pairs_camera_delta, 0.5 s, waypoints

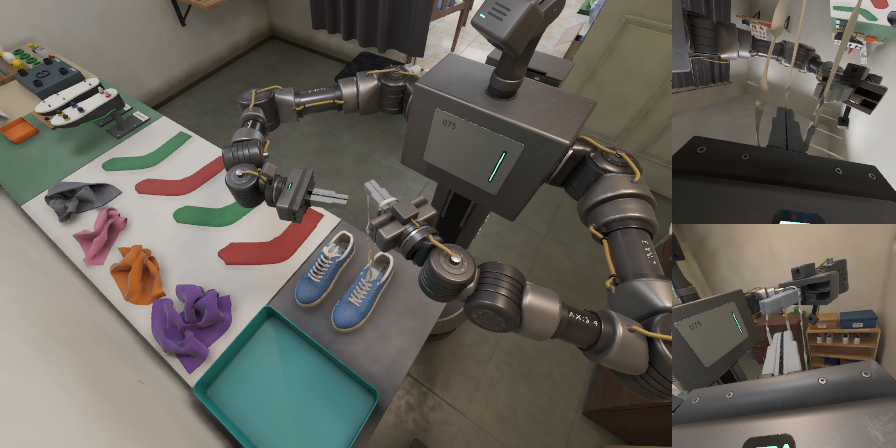R 12 -45 633, 97 17 -17, -24 81 -54, 2. L 69 -68 600, -50 -70 50, -86 44 -25, 0. Base. Camera 920, -4 -56 -83

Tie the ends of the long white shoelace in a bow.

R: position x=+12 y=+4 z=-3 grip=+4 | base forward=+0 left=+0 turn_left=+0.0
